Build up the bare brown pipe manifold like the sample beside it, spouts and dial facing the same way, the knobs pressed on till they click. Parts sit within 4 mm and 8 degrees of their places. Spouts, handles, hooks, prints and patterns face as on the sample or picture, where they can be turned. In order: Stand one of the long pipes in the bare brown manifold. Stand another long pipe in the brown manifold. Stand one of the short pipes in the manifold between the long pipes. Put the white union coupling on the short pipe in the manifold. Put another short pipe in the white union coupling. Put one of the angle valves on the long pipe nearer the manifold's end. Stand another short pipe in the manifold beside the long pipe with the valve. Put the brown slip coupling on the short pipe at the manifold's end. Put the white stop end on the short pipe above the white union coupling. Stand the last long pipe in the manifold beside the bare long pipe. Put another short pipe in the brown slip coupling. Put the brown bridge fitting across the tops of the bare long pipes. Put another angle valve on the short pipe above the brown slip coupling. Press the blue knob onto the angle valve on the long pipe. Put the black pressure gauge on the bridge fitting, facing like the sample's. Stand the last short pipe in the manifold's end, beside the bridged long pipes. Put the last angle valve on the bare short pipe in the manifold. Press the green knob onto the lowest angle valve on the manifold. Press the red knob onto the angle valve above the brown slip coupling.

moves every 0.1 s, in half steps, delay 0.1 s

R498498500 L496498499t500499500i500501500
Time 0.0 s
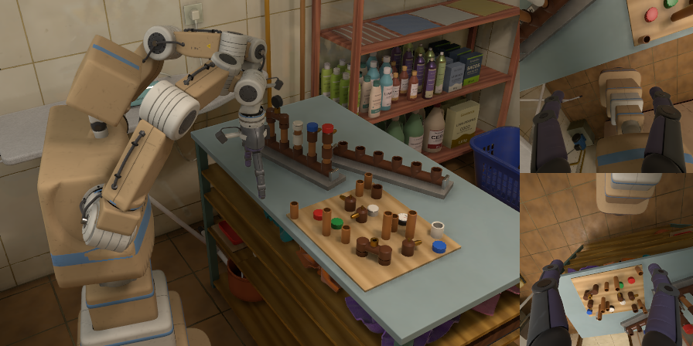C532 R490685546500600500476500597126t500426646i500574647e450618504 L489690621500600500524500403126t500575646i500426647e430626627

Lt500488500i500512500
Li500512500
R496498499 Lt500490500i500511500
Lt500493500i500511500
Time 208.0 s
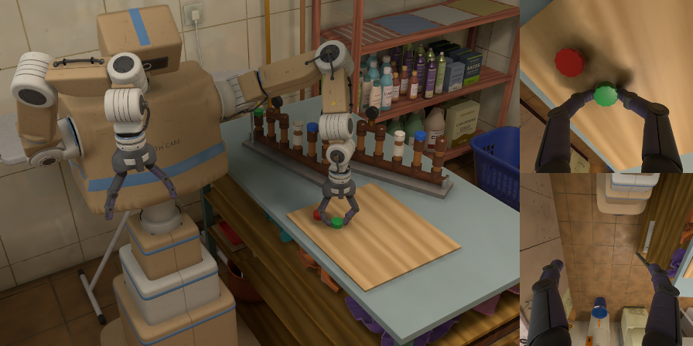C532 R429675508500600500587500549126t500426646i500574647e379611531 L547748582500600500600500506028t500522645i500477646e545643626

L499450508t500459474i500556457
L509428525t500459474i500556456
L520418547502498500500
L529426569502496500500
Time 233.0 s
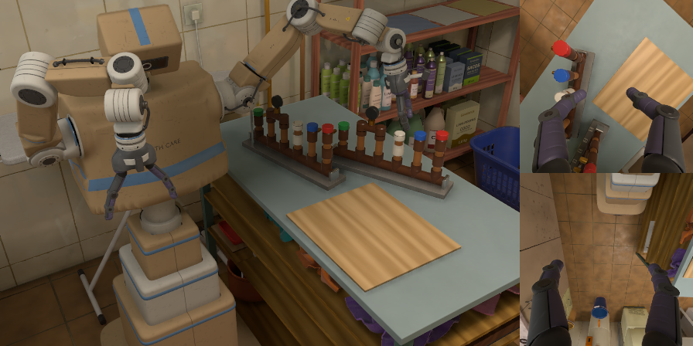C532 R429675508500600500587500549126t500426646i500574647e379611531 L597683613529595490467500405061t500539646i500461647e527617648

L498498500
hold
hold
hold
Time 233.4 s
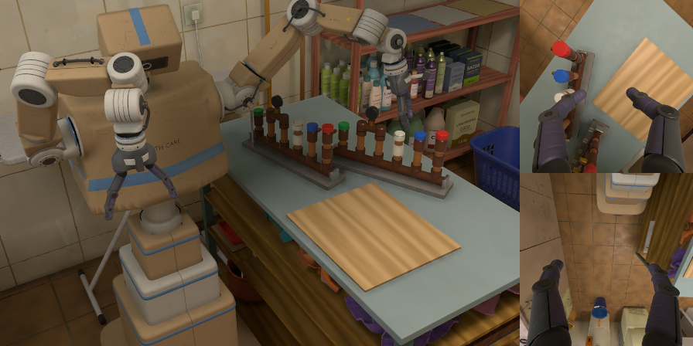C532 R429675508500600500587500549126t500426646i500574647e379611531 L598683613529595490467500405061t500539646i500461647e527617648

hold
hold
hold
hold
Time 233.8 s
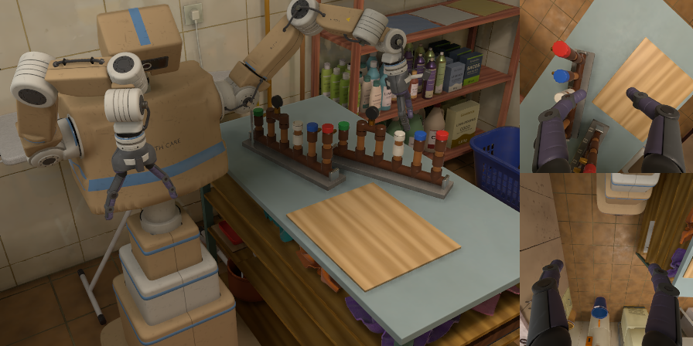C532 R429675508500600500587500549126t500426646i500574647e379611531 L598683613529595490467500405061t500539646i500461647e527617648

done
